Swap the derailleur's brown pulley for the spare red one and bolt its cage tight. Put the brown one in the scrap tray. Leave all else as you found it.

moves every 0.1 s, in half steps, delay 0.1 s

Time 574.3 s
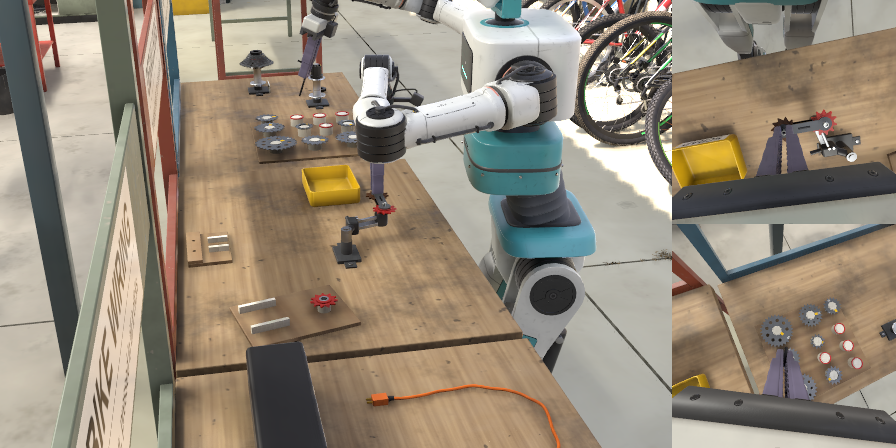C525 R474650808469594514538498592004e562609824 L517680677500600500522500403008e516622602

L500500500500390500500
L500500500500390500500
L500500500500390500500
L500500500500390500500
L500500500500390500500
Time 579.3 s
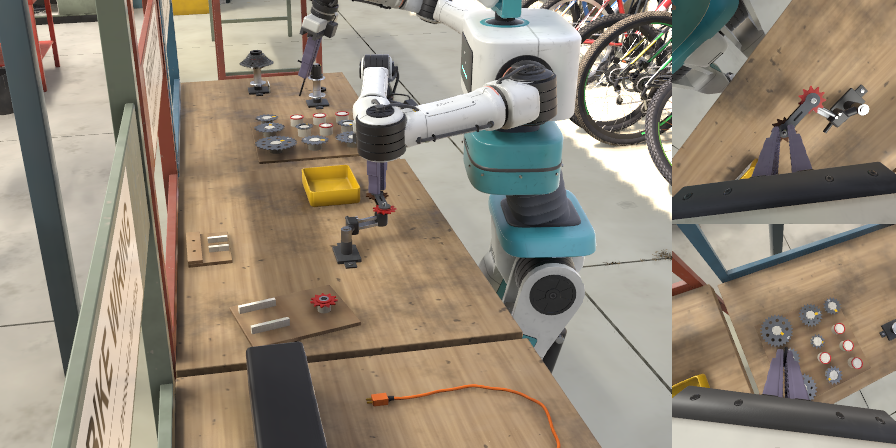C525 R474650808469594514538498592004e562608824 L517680677500600500444500417015e516622602

hold
hold
hold
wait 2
L500500500500454500500
L500500500500408500500
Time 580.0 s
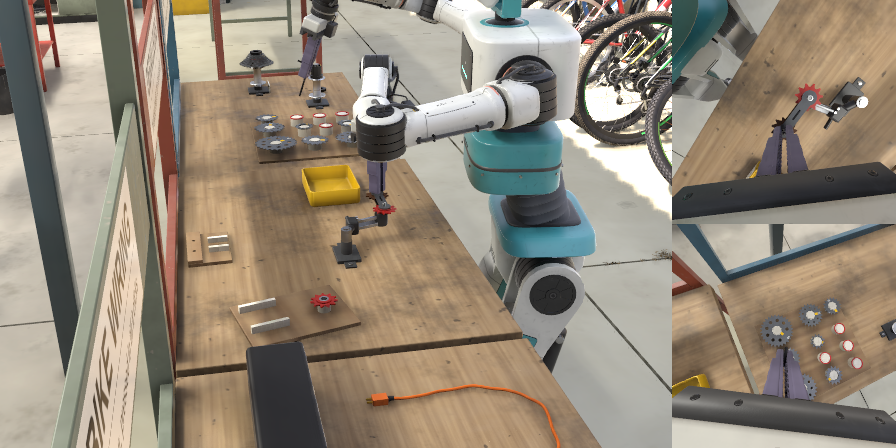C525 R474650808469594514538498592004e562608824 L517680677500600500444500417009e516622602

L500500500500392500500
L500500500500390500500
L500500500500390500500e500496502
L500500500500390500500
L500500500500390500500
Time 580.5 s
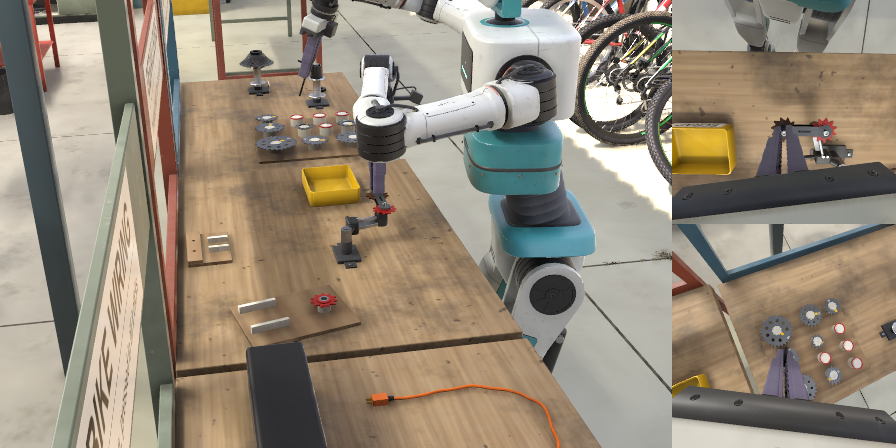C525 R474650808469594514538498592004e562608824 L517680677500600500542500409009e516622602

L500500500500390500500
L500500500500390500500
L500500500500390500500
L500500500500390500500
L500500500500390500500
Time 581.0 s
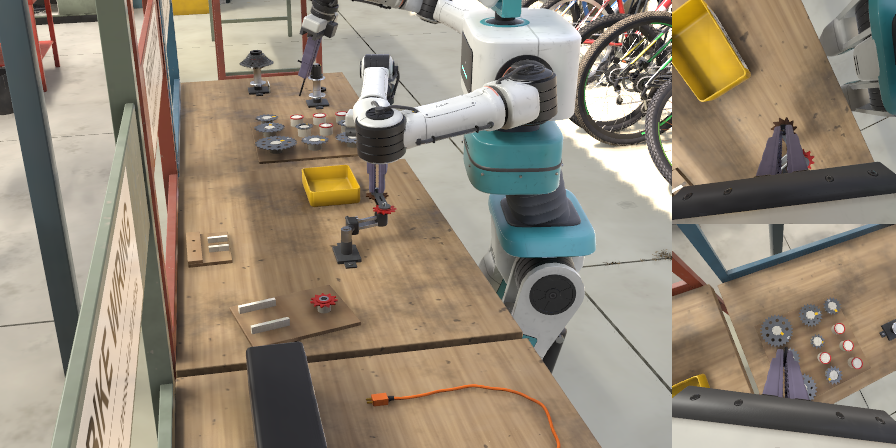C525 R474650808469594514538498592004e562608824 L517680677500600500599500490009e516623603

L500500500500390500500e500500500
L500500500500390500500
L500500500502390500500
L500500500502390500500
L500500500500388500500
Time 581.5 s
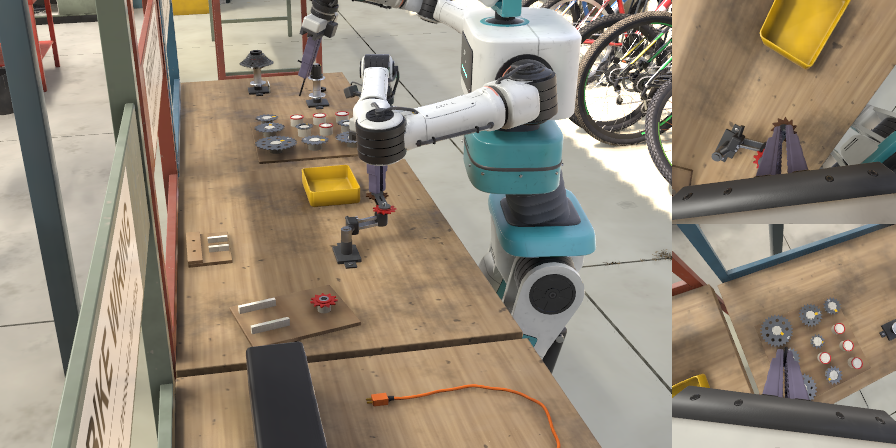C525 R474650808469594514538498592004e562608824 L517680677500600500559500581009e516623603

L500500500500388500500e500498502
L500500500500390500500
L500500500500390500500
L500500500500390500500
L500500500500390500500
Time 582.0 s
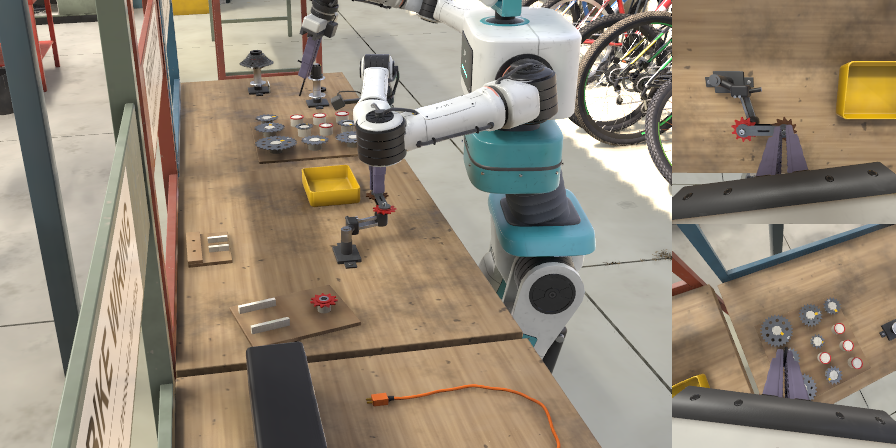C525 R474650808469594514538498592004e562608824 L517680677500600500460500591009e516624603

L500500500500390500500
L502500500500398500510e499498496
L500500500500436500508
hold
hold
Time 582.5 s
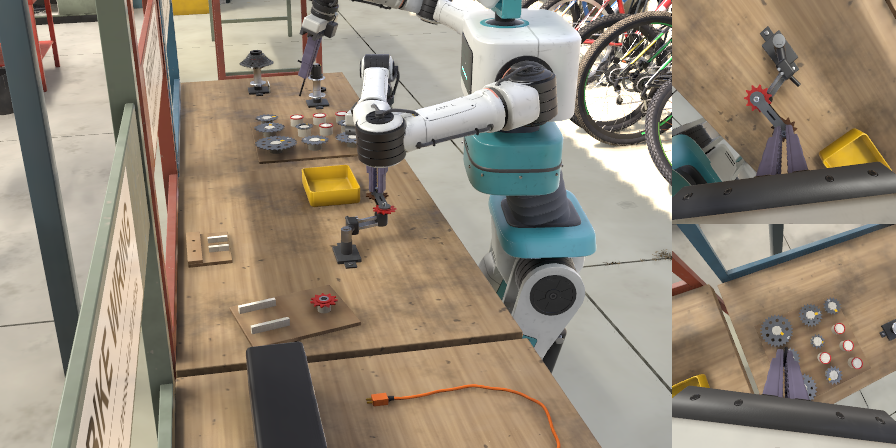C525 R474650808469594514538498592004e562609824 L517680677500600500406500534011e516624603

L500500500500506500500
L500500500498542501500
L500500500495580505500
L500500500492596506500
L500500500494600507500
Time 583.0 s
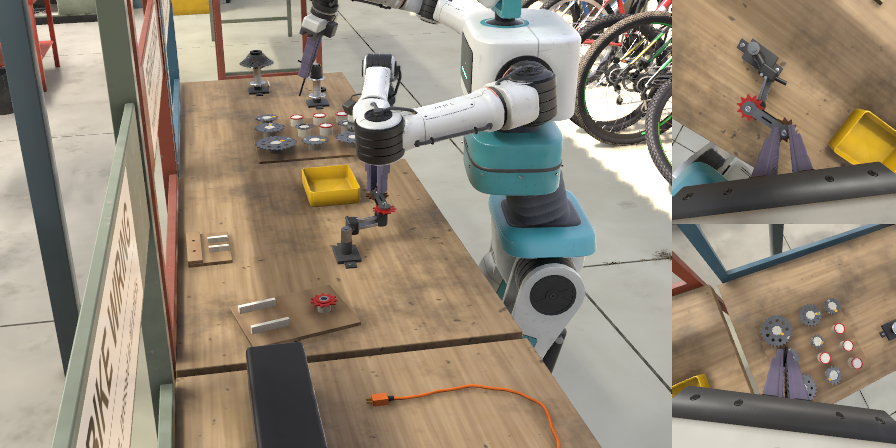C525 R474650808469594514538498592004e562609824 L517680677497600498427499568017e515624604

L500500500496600507500
L498500500496600509500
L498498500498600510500
L500498500500600508500
L500500502504600509500
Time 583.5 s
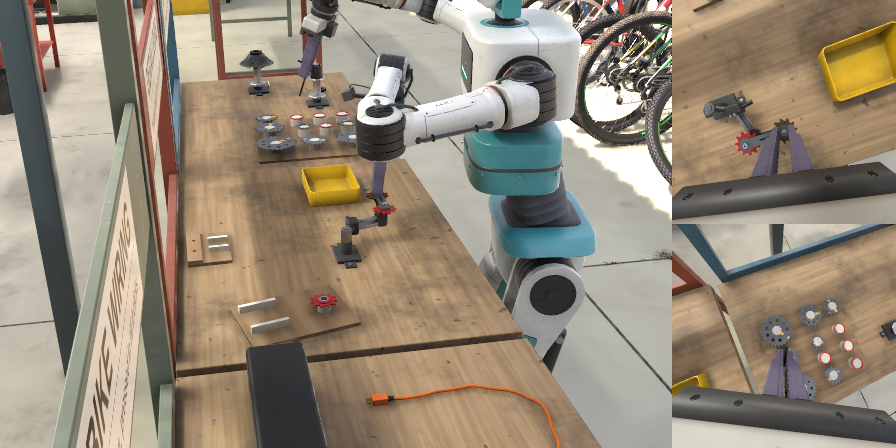C525 R474650808469594514538498592004e562609824 L517680677488599501513500599017e515622603

L500500502504600507500e521496458
L500500502504598507500
L501500502507598506500
L501500502509600504500
L502500500509600504500
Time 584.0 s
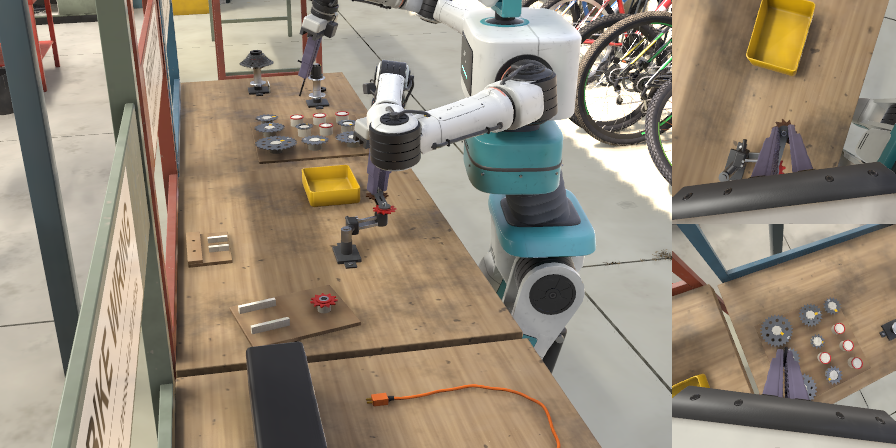C525 R474650808469594514538498592004e562608824 L517680678490598518588500548017e521622592

L502500500510600502500
L502500500508600500500
L502500500509600498500
L502498500509602498500
L504500499507602496500
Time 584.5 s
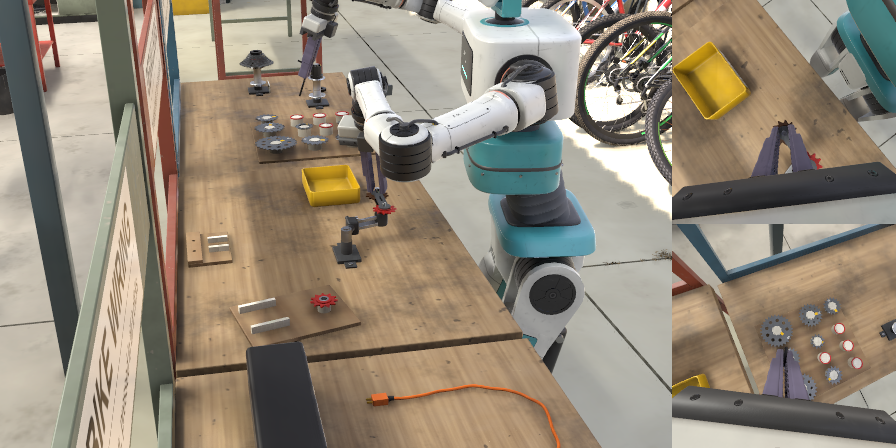C525 R474650808469594515538498592004e562608824 L517680678513596526591500458017e525625587

L504500499507594496484
L502500500505558497500e483500525
hold
hold
L500500498500500500500
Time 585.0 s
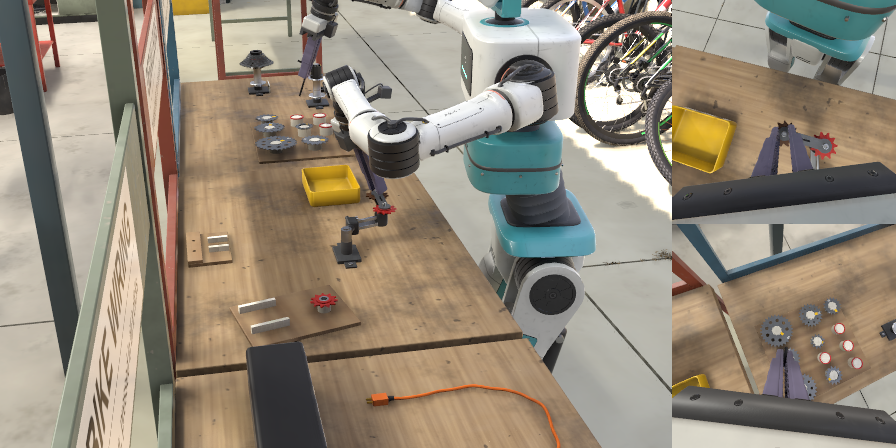C525 R474650808469594514538498592004e562608824 L518680678528594519555500417011e521626593

hold
L500500500
L500496500
L500494500
hold
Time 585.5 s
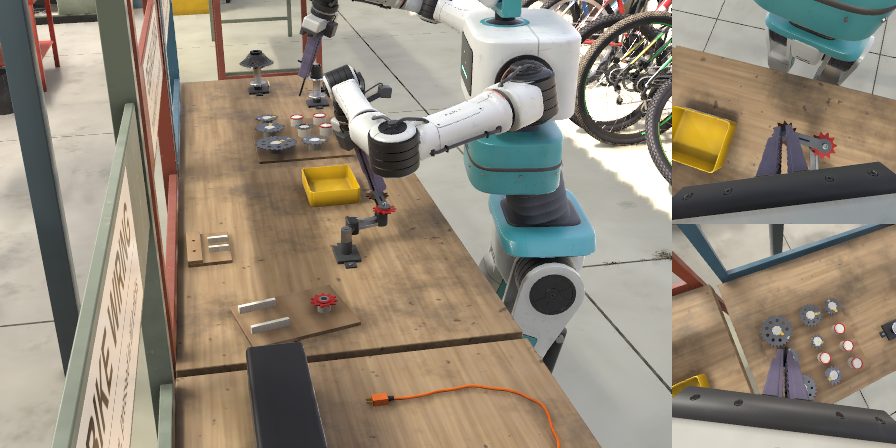C525 R474650808469594514538498592004e562608824 L518679678528594519555500417009e521626593

L500498500
hold
hold
L498480500
L492464498499496504500
L464462487494482517500
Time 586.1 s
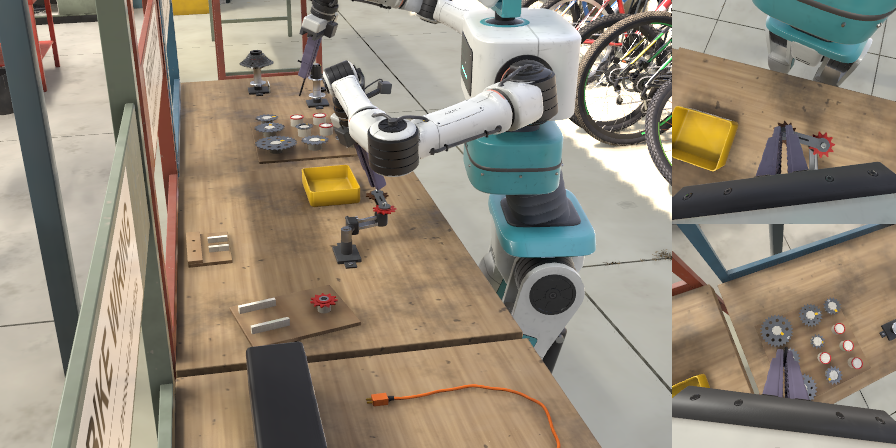C525 R474650808469594514538498592004e562608824 L518676677528594519556501417009e520625593

L436470476489466528500
L419484469489456536500
L411500467492450539500
L402504463498442541500
L391502458503432538500
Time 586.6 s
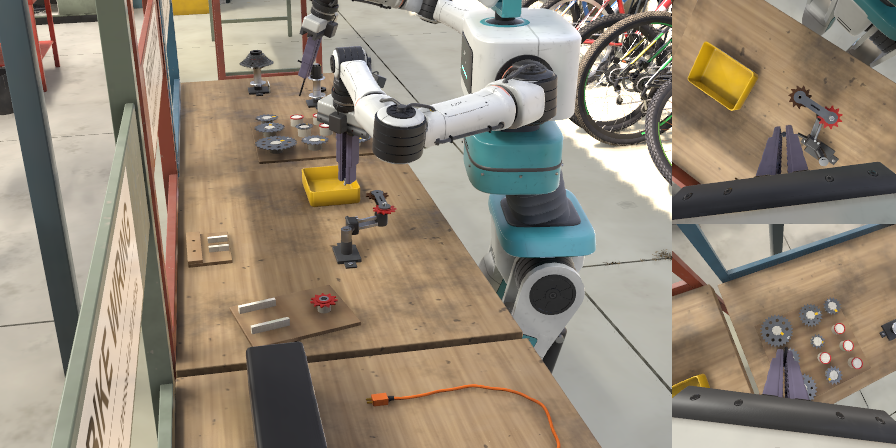C525 R474650808469594514538498592004e562608824 L498671670492598516580516443009e522618589

L384502454508418527500
L382502452515406514500e500500500
L386502453522400503500
L392504454527398499500
L396510455530400497500
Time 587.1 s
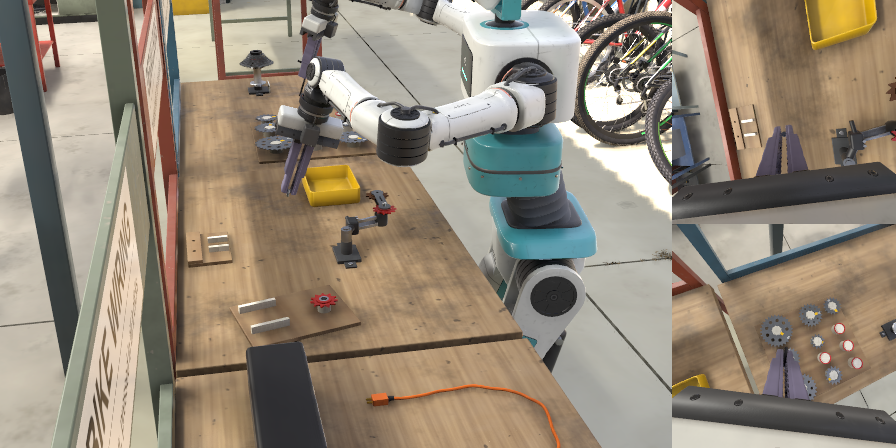C525 R474650808469594514538498592004e562609824 L467672658468594508593530523009e524618587

L398516455530400495500
L395522457532400496500
L399530458532402498500
L410542463527412499500
L425554469523426500500
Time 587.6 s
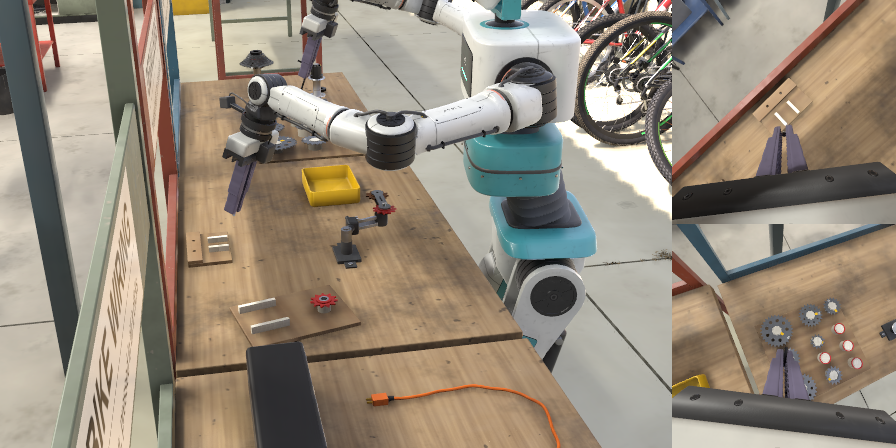C525 R474650808469594515538498592004e562609824 L439678646467594504534508594009e519623595

L455554482514456502500
L483546496505484503500
L498526501
L501508502500500500500
hold
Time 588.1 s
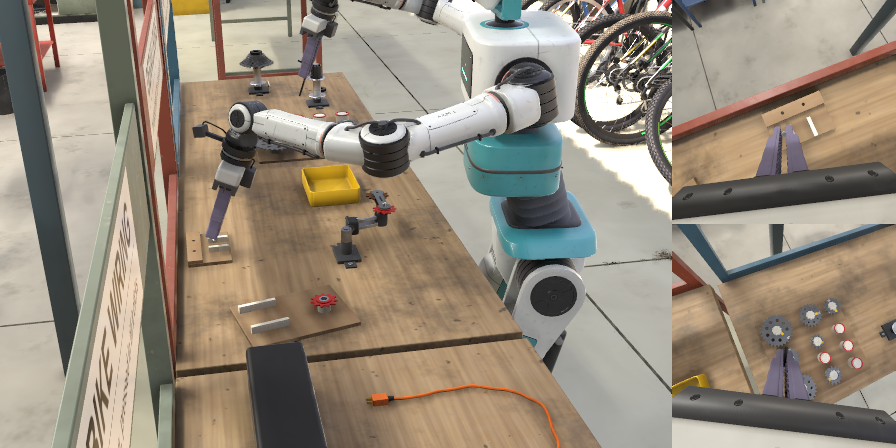C525 R474650808469594514538498592004e562609824 L430689643465594502507500600009e517628601

hold
hold
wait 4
L492504500
L479508501
L462512503
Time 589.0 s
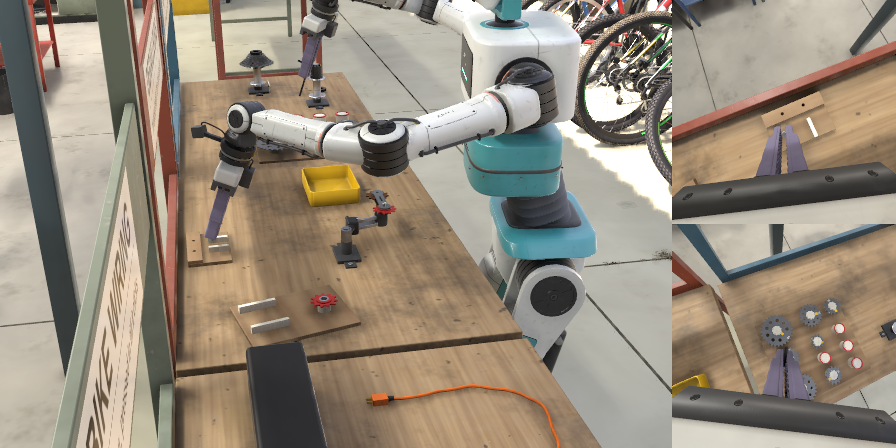C525 R474650808469594515538498592004e562609824 L429689643466594502507500600009e517628602

L452514502
L458512502
L471508501
L485502500
L496500501
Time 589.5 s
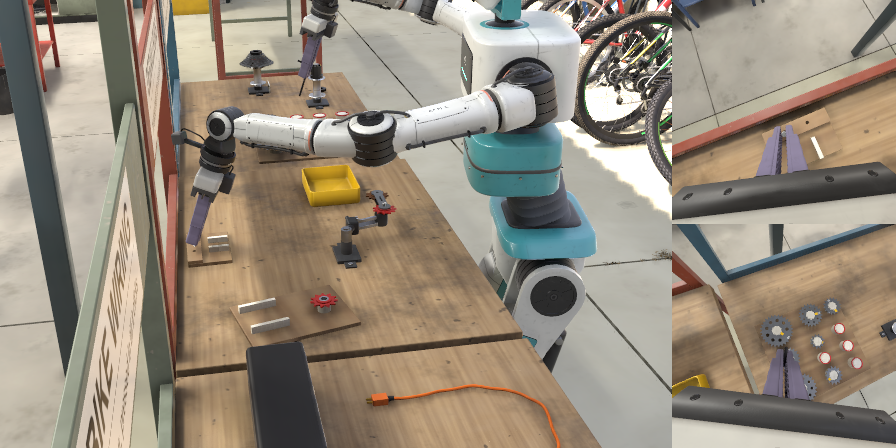C525 R474650808469594515538498592004e562609824 L420692644466594502507500600009e512628614

hold
hold
L500508500
L500516500
L500518500
L500516500
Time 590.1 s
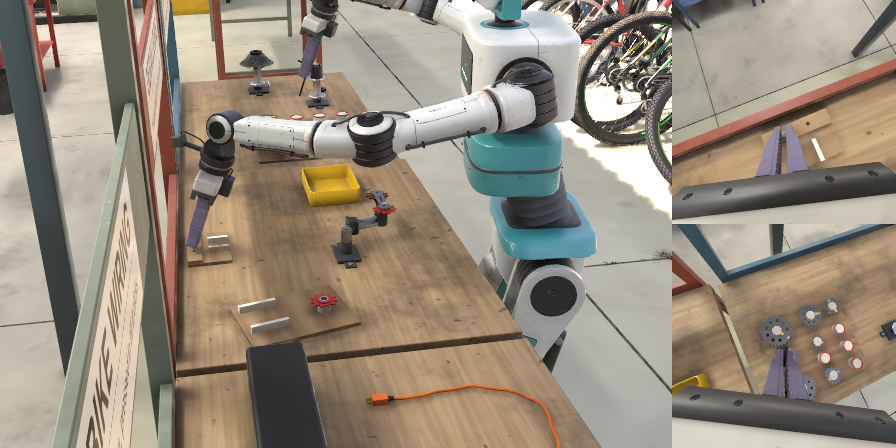C525 R474650808469594514538498592004e562609824 L419694644466594502507500600009e512629615

hold
hold
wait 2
L500502498
L500506500500500500510
L500506500500500500508
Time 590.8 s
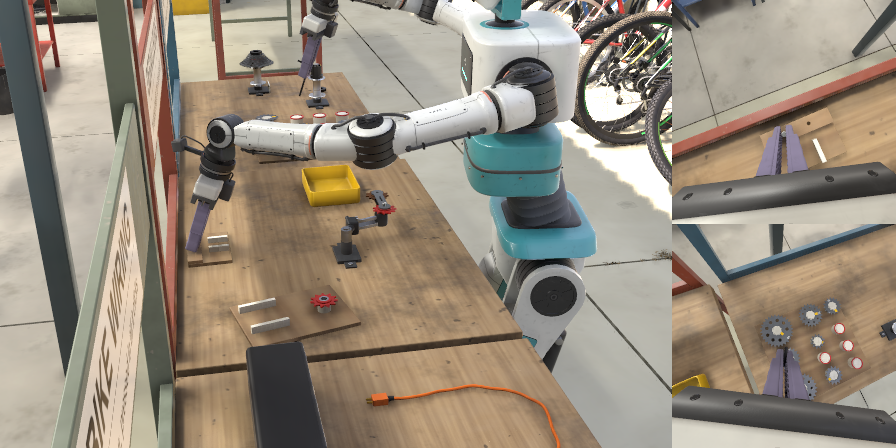C525 R474650808469594514538498592004e562609824 L420696644466594502507500600009e512630615

hold
hold
hold
hold
hold
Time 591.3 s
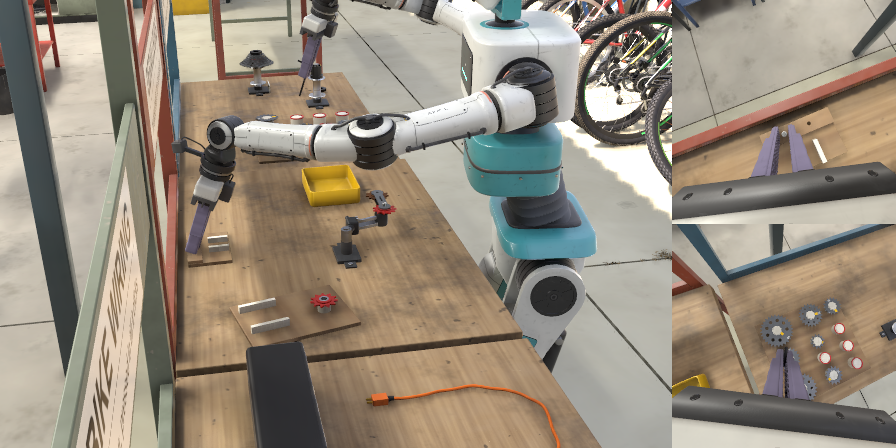C525 R474650808469594514538498592004e562609824 L419697644466594502507500600017e513630615

hold
L500484500
L506466501498508500500
L524450504489534501500
L548450508479560501500
L562462509473578501500
